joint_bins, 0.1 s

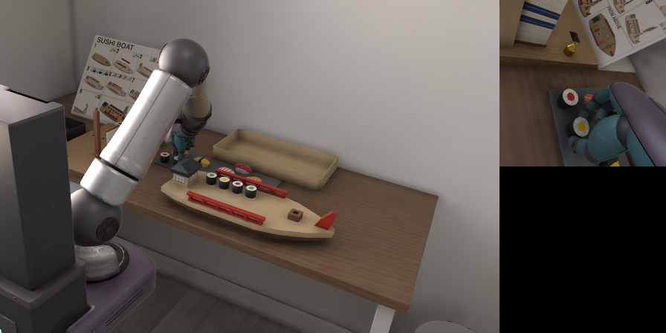R joints 14 40 31 92 13 25 -55, 598 163 30, 0 0 -100, 65 76 0, 14, tips 15 27 125, 16 69 125, 6 43 74, -10 40 66, -21 39 60. Torso joints 505. Base. Camera -534 -589 721, 81 37 -46, 46 -88 10

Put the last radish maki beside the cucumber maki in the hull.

128 128 128 128 128 128 128 0 128 130 127 128 126 127 128 128 127 128 128 126 127 128 127 128 128 128 128
